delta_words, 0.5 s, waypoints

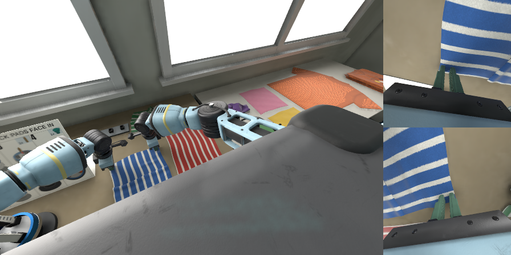R -202 618 372, 0 100 1, -43 -1 90, 12. L -403 617 262, -19 98 -8, 47 2 -88, 12. Base. Head -25 50. Camera 1433, 0 77 64, 100 0 0

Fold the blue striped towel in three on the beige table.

R left 6 up 11 away 13 tipaway 0 open 18 L left 6 up 11 away 13 ccw 1 open 19 E500500
